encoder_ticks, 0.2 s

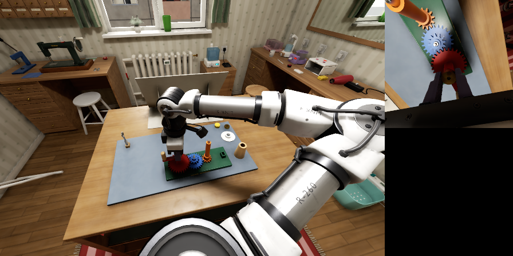R joints 63 112 -80 134 -68 82 161, 567 51 104, 0 0 -100, -100 -1 0, 25. Torso joints 588. Base. Head 0 44. Camera 252 0 543, 72 0 -70, 0 -100 0
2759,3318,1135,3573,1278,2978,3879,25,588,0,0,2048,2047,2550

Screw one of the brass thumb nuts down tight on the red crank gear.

2759,3319,1137,3570,1280,2979,3878,40,588,0,0,2048,2047,2550
